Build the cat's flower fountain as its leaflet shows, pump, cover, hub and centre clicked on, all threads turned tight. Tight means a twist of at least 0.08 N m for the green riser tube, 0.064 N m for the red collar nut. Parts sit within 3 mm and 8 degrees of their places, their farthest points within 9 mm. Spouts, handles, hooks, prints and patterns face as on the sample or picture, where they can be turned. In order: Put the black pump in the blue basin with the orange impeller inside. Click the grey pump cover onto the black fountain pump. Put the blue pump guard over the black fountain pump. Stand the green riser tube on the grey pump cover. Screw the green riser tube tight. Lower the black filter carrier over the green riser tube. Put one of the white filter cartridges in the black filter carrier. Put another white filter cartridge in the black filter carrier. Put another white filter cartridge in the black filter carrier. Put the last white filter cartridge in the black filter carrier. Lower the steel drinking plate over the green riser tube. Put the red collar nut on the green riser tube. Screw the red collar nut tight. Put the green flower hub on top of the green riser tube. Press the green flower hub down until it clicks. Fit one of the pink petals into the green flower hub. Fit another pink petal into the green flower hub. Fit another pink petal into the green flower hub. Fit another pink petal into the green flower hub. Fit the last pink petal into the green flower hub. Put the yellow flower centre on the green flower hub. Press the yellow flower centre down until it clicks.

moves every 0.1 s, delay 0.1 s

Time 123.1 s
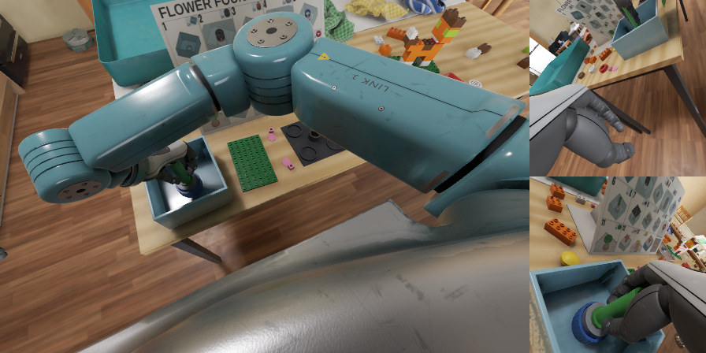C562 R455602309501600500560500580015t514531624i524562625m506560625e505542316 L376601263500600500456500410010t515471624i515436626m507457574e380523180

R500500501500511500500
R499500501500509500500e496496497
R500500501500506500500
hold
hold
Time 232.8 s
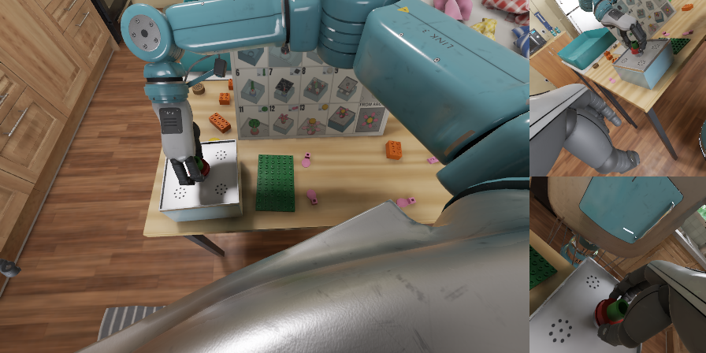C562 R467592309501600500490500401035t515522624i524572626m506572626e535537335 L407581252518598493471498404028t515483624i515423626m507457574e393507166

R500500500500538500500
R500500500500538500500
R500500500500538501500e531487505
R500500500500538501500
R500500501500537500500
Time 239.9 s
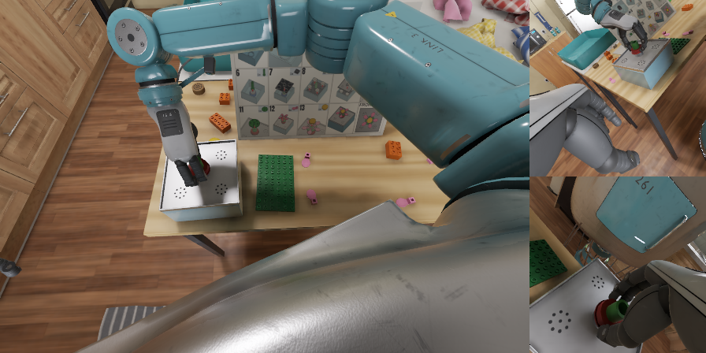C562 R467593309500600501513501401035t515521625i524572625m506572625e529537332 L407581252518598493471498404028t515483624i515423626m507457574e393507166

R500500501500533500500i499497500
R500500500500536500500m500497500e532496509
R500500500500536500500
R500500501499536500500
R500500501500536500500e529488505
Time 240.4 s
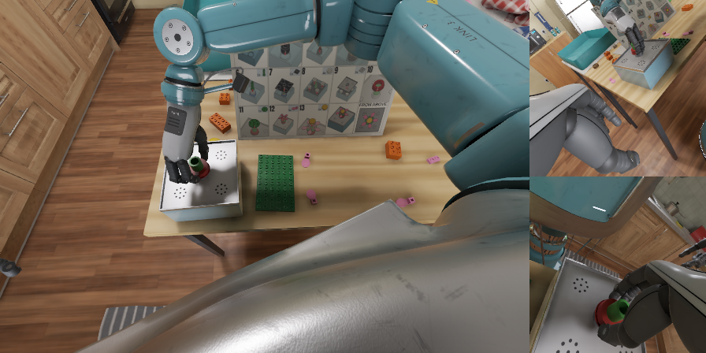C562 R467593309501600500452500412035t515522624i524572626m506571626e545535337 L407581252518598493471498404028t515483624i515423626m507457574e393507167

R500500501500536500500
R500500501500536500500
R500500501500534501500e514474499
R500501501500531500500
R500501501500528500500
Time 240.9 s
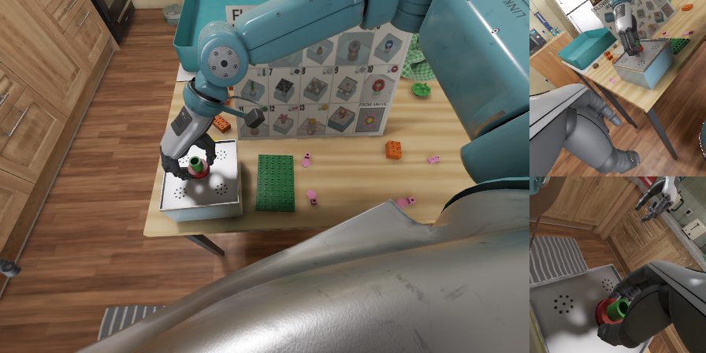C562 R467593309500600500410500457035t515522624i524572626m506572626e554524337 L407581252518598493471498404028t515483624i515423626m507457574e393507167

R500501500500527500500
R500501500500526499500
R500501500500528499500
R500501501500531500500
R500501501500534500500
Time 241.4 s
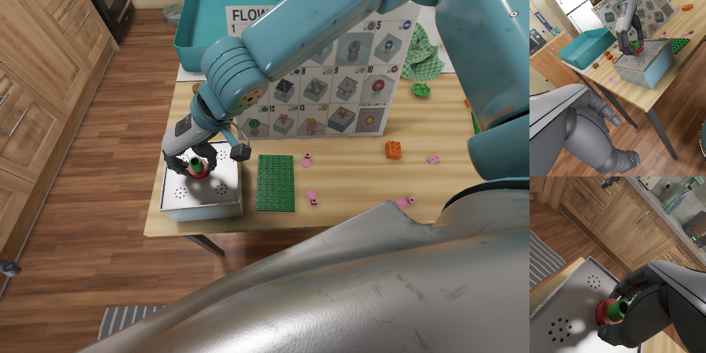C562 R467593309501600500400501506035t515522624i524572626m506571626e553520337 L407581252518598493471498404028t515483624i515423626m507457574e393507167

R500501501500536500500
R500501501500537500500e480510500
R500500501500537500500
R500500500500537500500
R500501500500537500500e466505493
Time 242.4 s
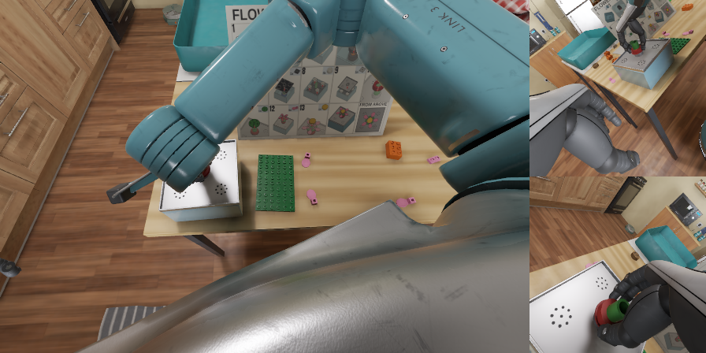C562 R467593309500600499481501598035t515521624i524571626m506571626e526529331 L407581252518598493471498404028t515483624i515423626m507457574e394507166

R501500500500536500500e473493485
R500500500500536500500e478509488
R500501500500531500500
R501501501500523500500
R501500500500513500500
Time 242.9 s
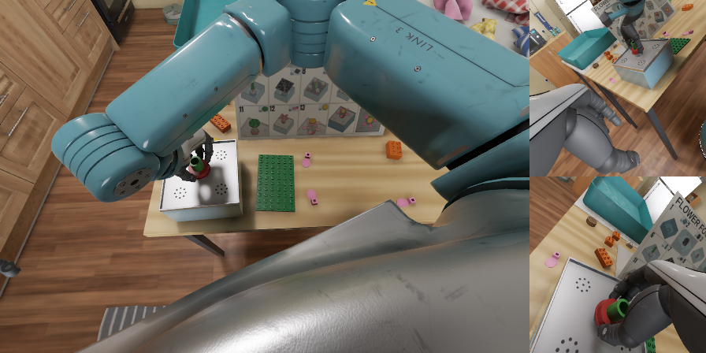C562 R467593309499600500538501592035t515521624i524571626m506571626e516532325 L407581252518598493471498404028t515483624i515423626m507457574e394507166

R500500500
hold
hold
R500501500500501500500t499503500i500498500
R500501500500502500500t500501500i500499500m500499500
R500500500500502500500t500499500i500501500m500501500
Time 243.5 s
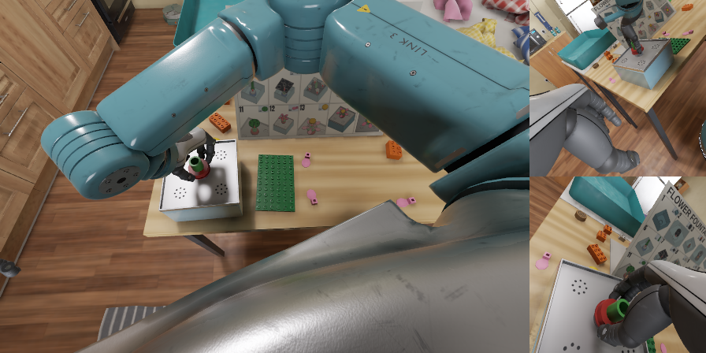C562 R467593309499600500543500590035t515521625i524571626m506571626e515533325 L407581252518598493471498404028t515483624i515423626m507457574e394507166

R500500500500499500500t500499500i500502500m500502500
R500501500500489500500t500498500i500503500m500502500
R500500500500477500500t500497500i500503500m500503500
R500500500500465500500t500495500i500505500m500505500e517476509
R500500500500457500500t500497500e522471510
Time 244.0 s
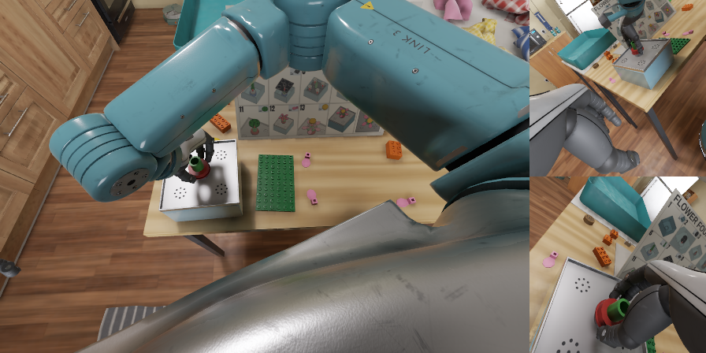C562 R467593309500600500522500597041t515518625i524575626m506574626e519528327 L407581252518598493471498404028t515483624i515423626m507457574e393507166

R500500500500454500500i500502500
R500500500500453500500
R500499501500453500500
R501499500500454500500t500501500
R500499500500461500500
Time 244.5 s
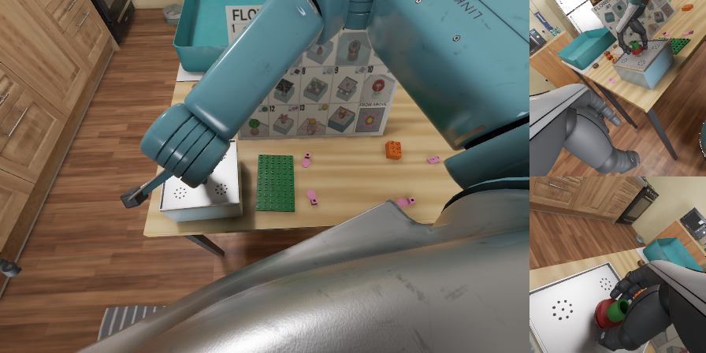C562 R467593309500600500442500582047t515516625i524577626m506578626e537522334 L407581252518598493471498404028t515483624i515423626m507457574e393507167

R500500500500470500500
R499500500499482501500
R500500500
hold
hold
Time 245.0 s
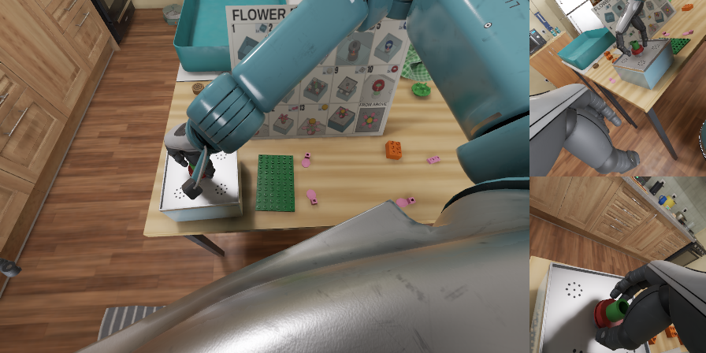C562 R467593309499600500416500554046t515516625i524577626m506578626e545522336 L407581252518598493471498404028t515483624i515423626m507457574e393507167

R500500500500499499500t500503500i500496500m500497500
R500500500500498499500t500505500i500494500m500494500
R500500500500498500500t500506500i500494500
Rt500505500i500494500m500494500
Rt500500499i500498500m500494500
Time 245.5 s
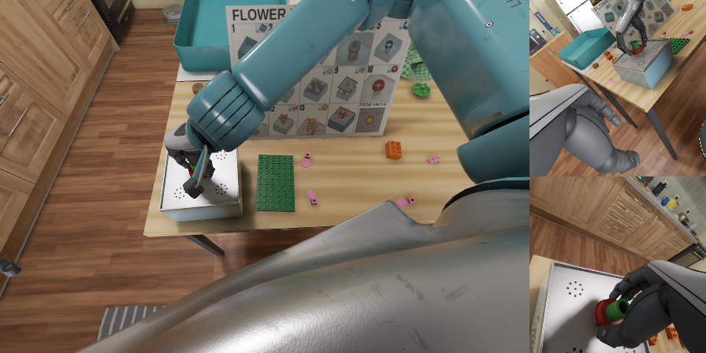C562 R467593309500600500415500553037t515521625i524572626m506573626e546522336 L407581252518598493471498404028t515483624i515423626m507457574e393507167

R500501500500501500500t500503499i499497499m500498499
R500501500500504500500t501508499i499496499m500497499
R500500500500507500500t501510498i499496499m500497498
R500500500500511500500e488499497
R500500500500513500500i500495499
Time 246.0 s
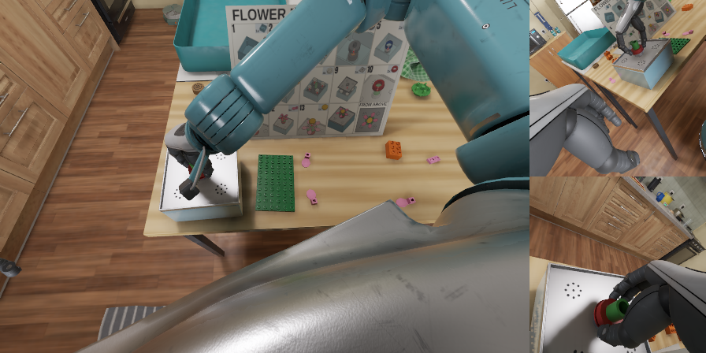C562 R467593309500600500420500561035t515521624i524571626m506571625e543522336 L407581252518598493471498404028t515483624i515423626m507457574e393507167

R500500500500513500500t500508499m500496499
R500500500500510500500
hold
R500500500500502500500
hold
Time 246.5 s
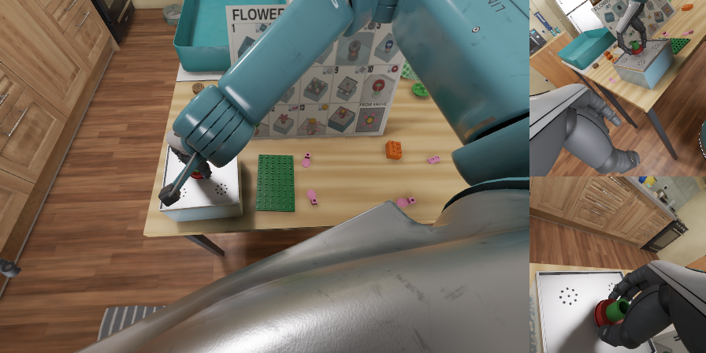C562 R467593309500600500430500571035t514521624i524571625m507571625e540522335 L407581252518598493471498404028t515483624i515423626m507457574e393507167

hold
R500500500500504499500
R500500500500508499500t502509499i499496499
R500500500500512500500
R501500500500514500500
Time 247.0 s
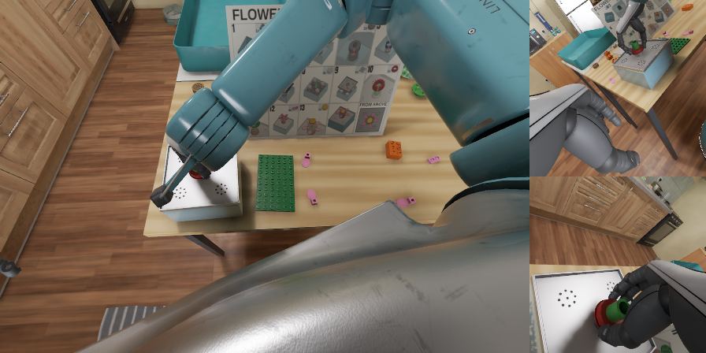C562 R467593309500600500438500578035t514521624i524571625m507571625e537523334 L407581252518598493471498404028t515483624i515423626m507457574e393507167

R500500500500516500500
R500500500500516500500e485499495
R500500500500516500500
R500500500500516500500t505508498
R499500500500514500500
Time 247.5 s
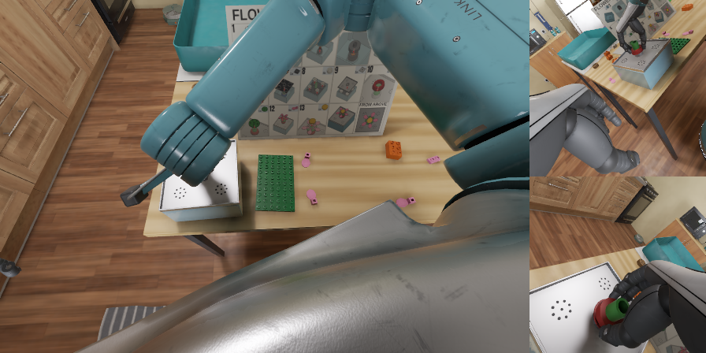C562 R467593309500600500463500593033t513522624i524570625m507571625e530524332 L407581252518598493471498404028t515483624i515423626m507457574e393507167

R499500500500511500500
R499500499500507500500
R499500500500505500500
R499500500500505500500
R499500500500506500500
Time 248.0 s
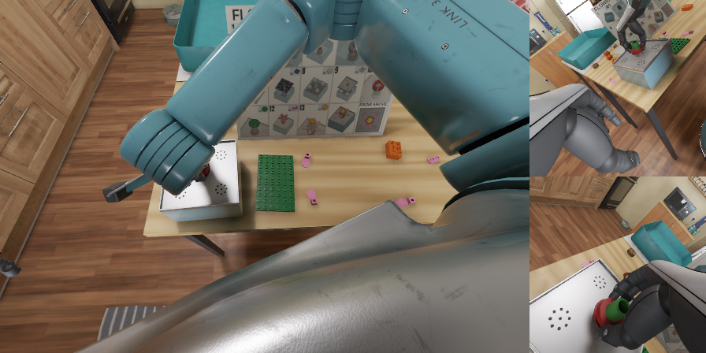C562 R467593309500600500476500597033t513522624i524570625m507570625e526525331 L407581252518598493471498404028t515483624i515423626m507457574e393507167

R499500500500505500500
R499500500500504500500t506508499
hold
R499500500500502500500
R499500500500502500500
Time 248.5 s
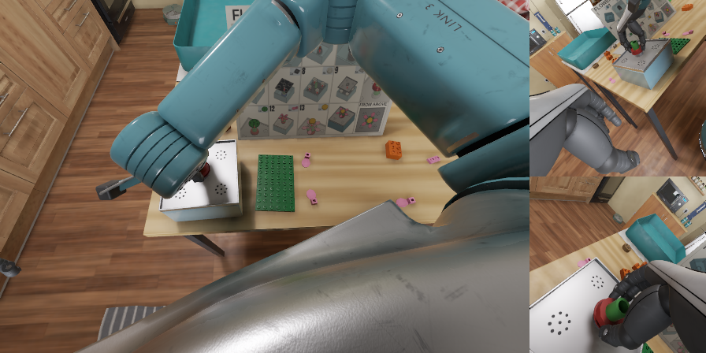C562 R467593309500600500482500598034t514522624i524570625m507570625e525526330 L407581252518598493471498404028t515483624i515423626m507457574e393507167

R499500500500503500500
hold
R499500500500502500500
R499500500500502500500
R499500500500503500500
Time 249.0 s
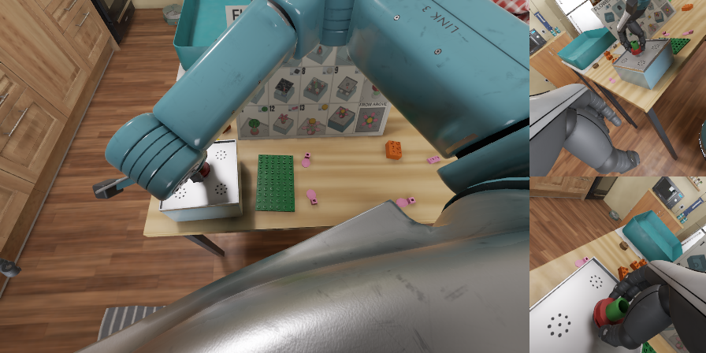C562 R467593309500600500487500599034t514522624i524570625m507570625e524526330 L407581252518598493471498404028t515483624i515423626m507457574e393507167

hold
R499500500499502500500
R499500500499502500500
R499500500500503500500
R499500500500503500500
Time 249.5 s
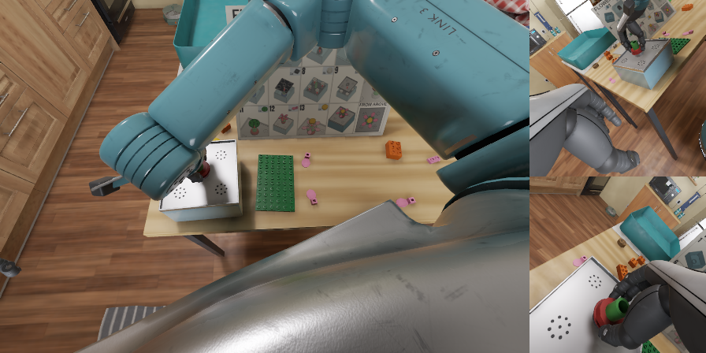C562 R467593309500600500491500600034t514522624i524570625m507570625e523527329 L407581252518598493471498404028t515483624i515423626m507457574e393507167

hold
R499500500500502500500
R499500500500503500500
hold
R499500500500502500500
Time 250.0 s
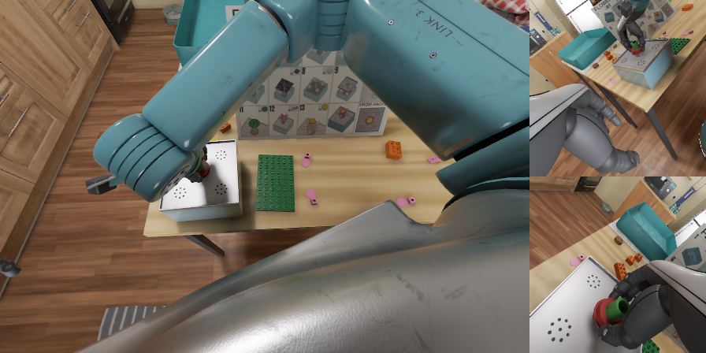C562 R467593309500600500495500600034t514522624i524570625m507570625e522527329 L407581252518598493471498404028t515483624i515423626m507457574e393507167

R499500500500503501500
hold
R500500500500499500500
hold
hold
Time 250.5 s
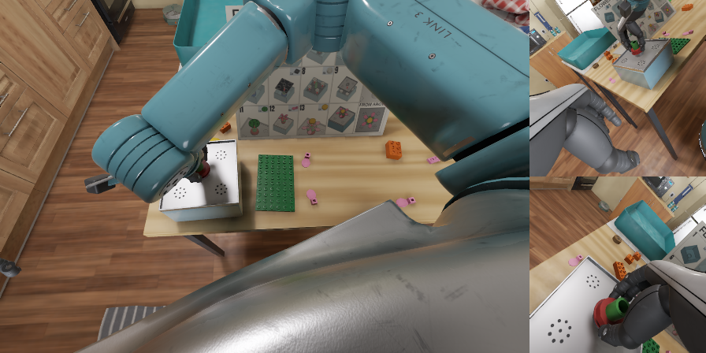C562 R467593309500600500496500600034t515522624i524570625m507570625e522528329 L407581252518598493471498404028t515483624i515423626m507457574e393507167

hold
hold
R499500500500502500500
hold
R499500500500503500500
R499500500500504500500
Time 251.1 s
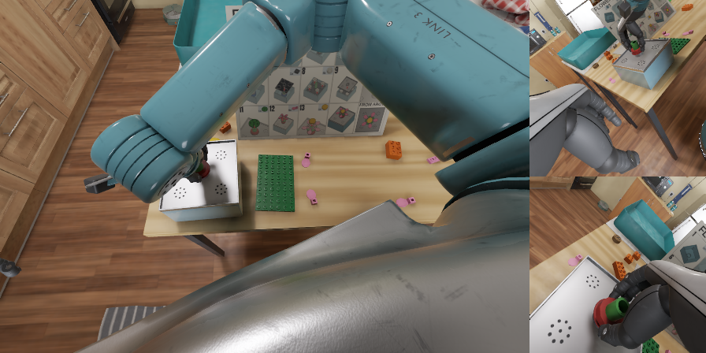C562 R467593309500600500498500600034t515522624i524570625m507570625e522528329 L407581252518598493471498404028t515483624i515423626m507457574e393507167

R499500500500505500500e496498498
R500500500500505500500e496494497
R500500500500504500500e496492497
R499500500500504500500e496492497
R499500500500504500500e497495498
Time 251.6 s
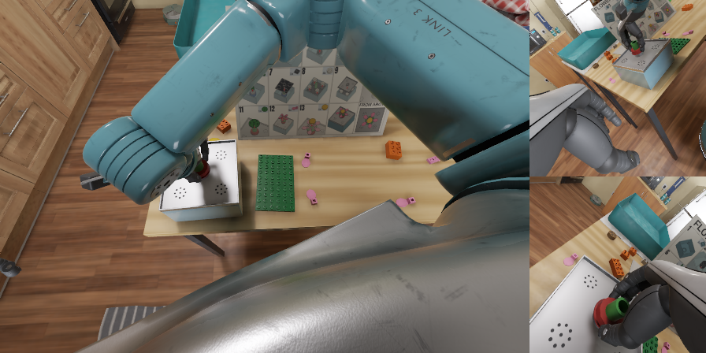C562 R467593309500600500506500600034t514522624i524570625m507570625e520525327 L407581252518598493471498404028t515483624i515423626m507457574e393507167

R499500500500503500500
hold
hold
Rt503504500i499498500m500499500
R500499500t499500500i500499500m500500501
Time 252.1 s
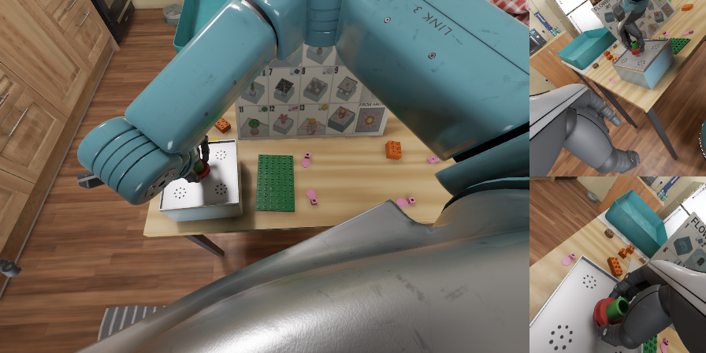C562 R467593309500600500508500600034t514522624i524571625m507570625e519525327 L407581252518598493471498404028t515483624i515423626m507457574e393507167

Rt500499500i500501500m500501500
R500497501t500498500i500502500m500502500
R500486501t501498500i500503500m500503500e503488500
R503475502500501500500t501497500i500503500m500503500e505473498
R513472506500502500500t501492500i500508500m500509500e515470502
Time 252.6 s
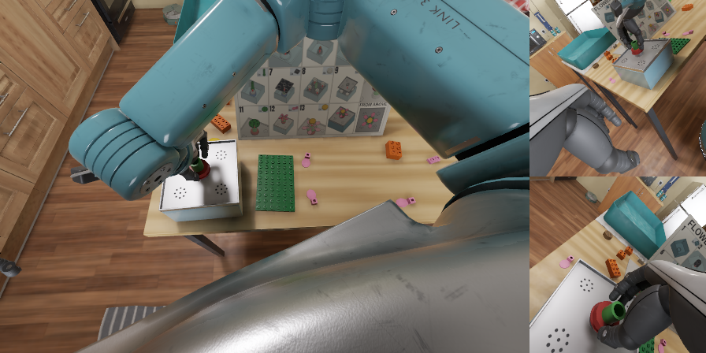C562 R467588310500600500509500600040t514519624i524574625m507573626e520519327 L407581252518598493471498404028t515483624i515423626m507457574e393507167

R525475512500504499500t501487500i500513500m500514500e525476507
R537479520500506499500e536473509
R544483524500507500500e546472509
R548484526500508500500t500498500e550471505
R549485526500508499500e553476503
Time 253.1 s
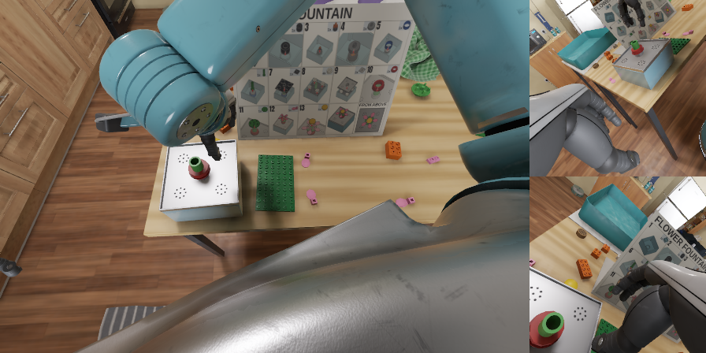C562 R487577320500600500519500598066t515506624i524586625m507587626e540505330 L407581252518598493471498404028t515483624i515423626m507457574e393507167

R548484526500508499500
R548484525500508499500
R548484526500508500500
R548484526500508500500
R548484526500508499500e557503489
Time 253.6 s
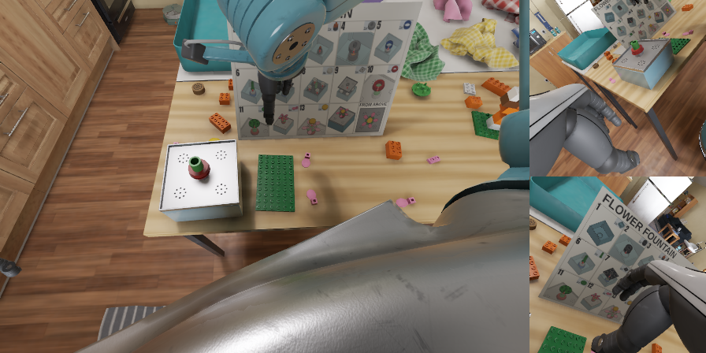C562 R512568333499600500533500594066t515506624i524587625m507587626e571502330 L407581252518598493471499404028t515483624i515423626m507457574e393507167

R548484526500508499500e554503484
R548485526501508499500
R548484526501508499500
R548484526500508499500
R548484526500508500500
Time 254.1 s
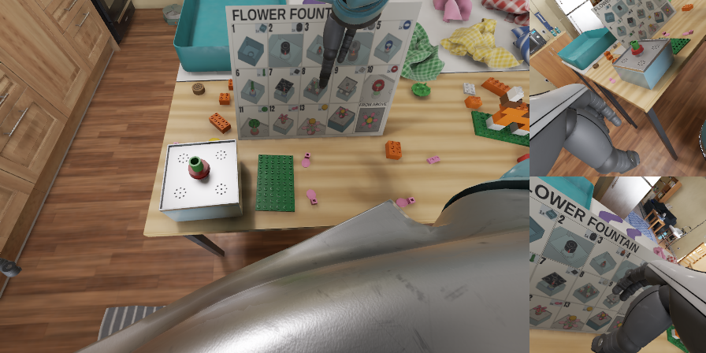C562 R538560347500600500546500589066t515506624i524587625m507587626e599508320 L407581252518598493471499404028t515483624i515423626m507457574e393507167

R549485526501508500500
R549485526501508499500
R548484525500508499500e524514481
R547484525500508499500e519511483
R547484526501508499500e515513487
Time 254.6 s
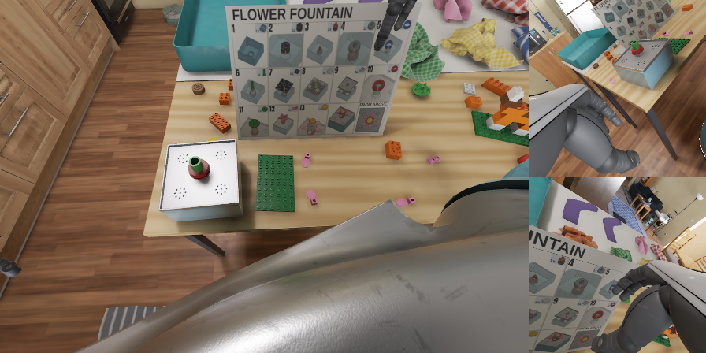C562 R563551361500600500559500581066t515506624i524587625m507587626e614516310 L407581252518598493471498404028t515483624i515423626m507457574e393507167

R548486526501508499500
R546490524501508499500
R542496523501507500500
R539506522501506500500
R539516521500506499500
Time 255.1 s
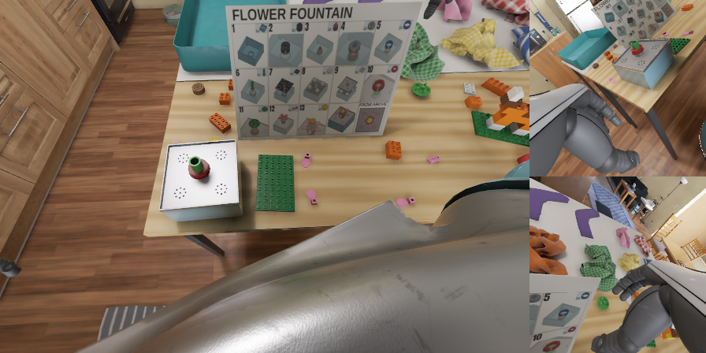C562 R587548373500600500569500572066t515506624i524587625m507587626e619523305 L407581252518598493471498404028t515483624i515423626m507457574e393507167

R539525521500507499500
R539532521501507499500
R539535521501506499500
R539535522501506500500
R539535522501507500500
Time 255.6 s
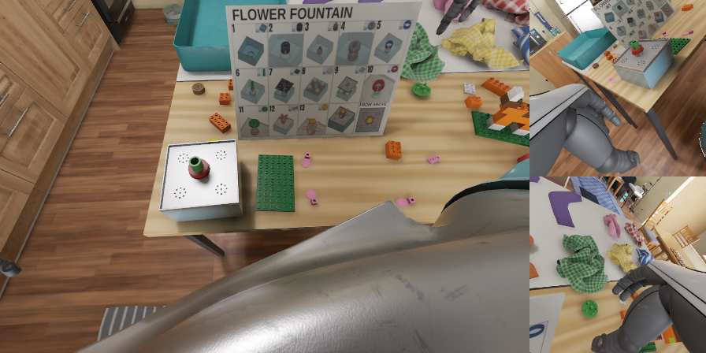C562 R608564384501600500577499564066t515506624i524587625m507587626e620528304 L407581252518598493471498404028t515483624i515423626m507457574e393507167

R540535522501507500500
R539535521501506500500
R537535521501506499500
R529535517501505499500
R519537512501503500500
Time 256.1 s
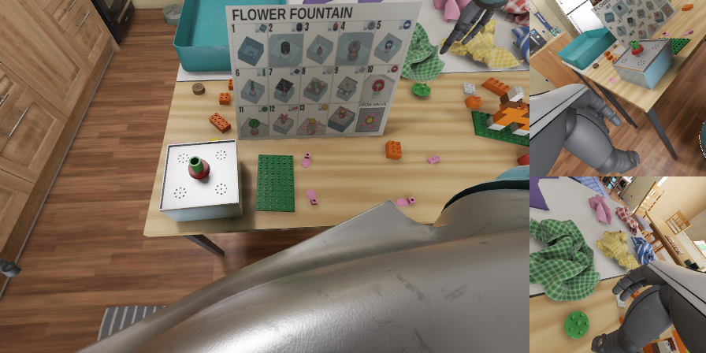C562 R628582395502600500584499555066t515506624i524587625m507587626e617529308 L407581252518598493471498404028t515483624i515423626m507457574e393507167

R509544506
R502550503501501500500
R500546501
R499537500
R499520500
